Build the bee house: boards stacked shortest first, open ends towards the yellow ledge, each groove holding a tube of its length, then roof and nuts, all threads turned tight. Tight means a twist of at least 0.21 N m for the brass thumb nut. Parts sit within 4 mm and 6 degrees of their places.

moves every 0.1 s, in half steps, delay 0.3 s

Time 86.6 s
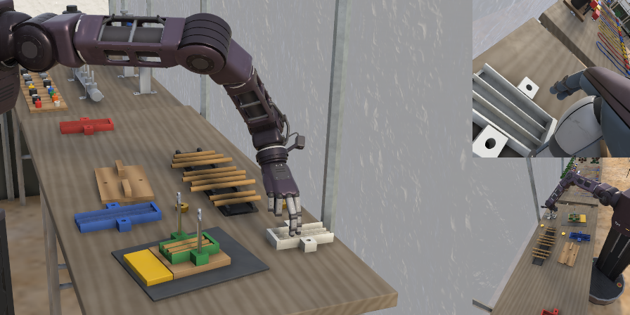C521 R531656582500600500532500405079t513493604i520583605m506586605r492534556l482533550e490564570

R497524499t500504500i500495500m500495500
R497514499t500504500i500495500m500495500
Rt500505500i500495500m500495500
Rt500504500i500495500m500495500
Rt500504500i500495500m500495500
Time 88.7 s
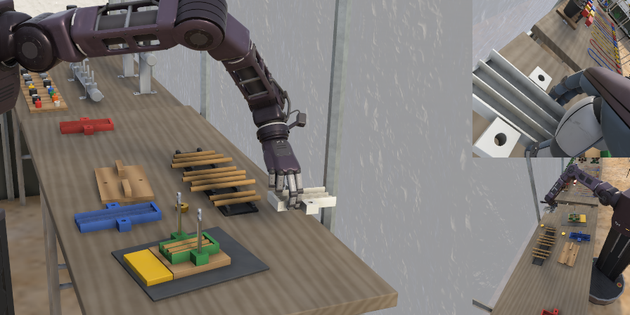C521 R531636582500600500533500406052t513506605i520571605m505571605r492533550l482533545e486545568

R478490491500430500500
R479498492501428502500
R477498493500428500500
R476498491500430500500
R476498491500428500500
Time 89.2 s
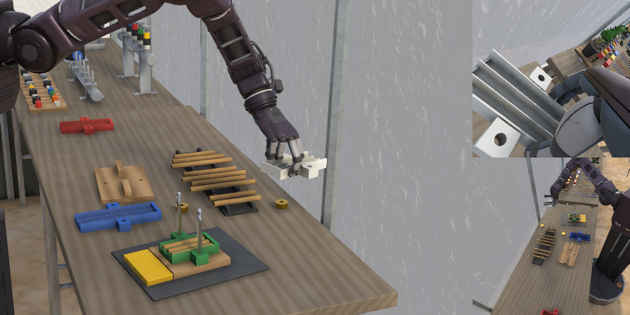C521 R527624580500600500573500432052t513506605i520571605m505571605r492534548l482534544e477529563

R476500491500428500500
R476500491500428500500
R476500491500428500500
R479498492500428500500
R479498492500428500500
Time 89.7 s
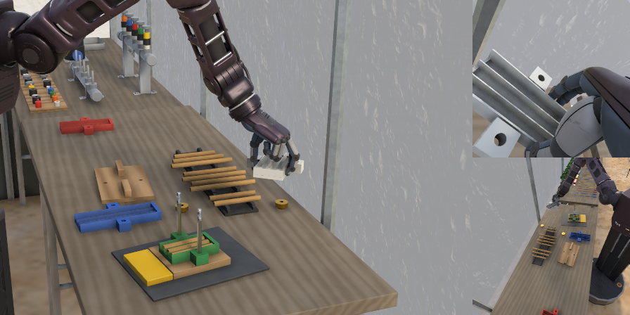C521 R522624578500600500599500486052t513506605i520571605m505571605r492534548l482534544e470525553

R479498492500430500500
R478498491500430500500
R479498492500428500500
R476498491500428500500
R474500492500428500500
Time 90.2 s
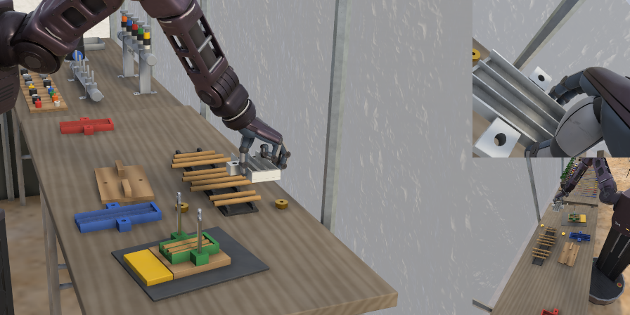C521 R517624575500600500589500545052t513506605i520571605m505571605r492534548l482534544e462528540

R471500489500428500500
R465498488500428500500
R460498486500428500500e492530477
R455498484498428501500e493528481
R451500481498428501500
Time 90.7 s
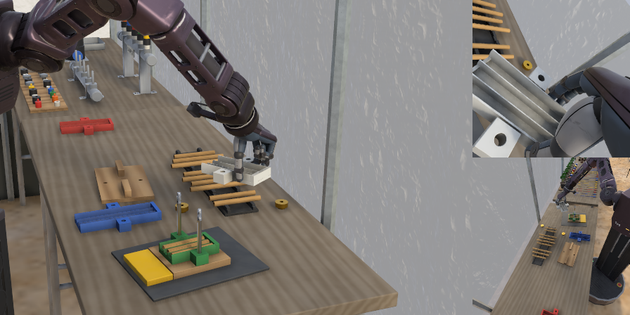C521 R511624572500600500547500588052t513506605i520571605m505571605r492534548l482534544e458535531

R449498480499428503500
R447498481501428502500
R447500481501432502500
R451502481500436500500
R464512488498454501500
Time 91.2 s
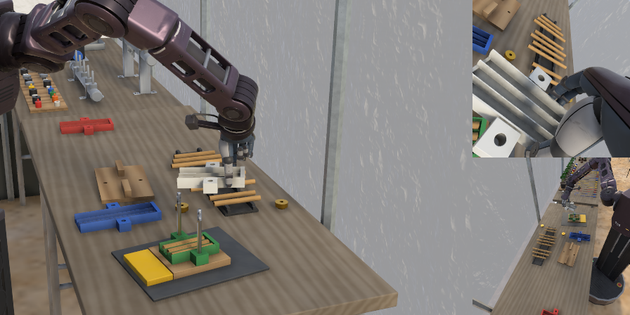C521 R500624567500600500488500599052t513506605i520571605m505571605r492534548l482534544e456539528

R478522495498472501500
R489520501499488503500
hold
hold
hold
